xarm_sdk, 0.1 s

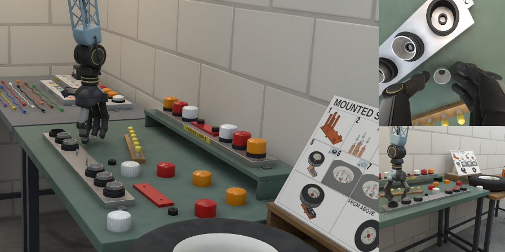R 634 281 888, 2 2 -100, 82 57 3, 54, tips 0 -40 176, 30 37 178, 0 38 178, -30 37 178. Camera -478 -1518 1448, 64 73 -24, 76 -65 5
arm.set_servo_cartesian([634.4, 280.6, 888.2, 178.3, -0.2, 125.1])
arm.set_gripper_position(303)
arm.move_thumb(0.0, -40.0, 175.9)
arm.move_index(30.3, 36.9, 177.8)
arm.move_middle(0.0, 37.6, 178.1)
arm.move_ring(-30.3, 37.3, 177.8)

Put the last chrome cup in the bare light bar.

arm.set_servo_cartesian([635.1, 281.1, 884.5, 178.0, -0.3, 125.1])
arm.set_gripper_position(304)
arm.move_thumb(0.0, -40.6, 175.8)
arm.move_index(30.3, 36.8, 177.9)
arm.move_middle(0.0, 37.5, 178.2)
arm.move_ring(-30.3, 37.6, 177.8)
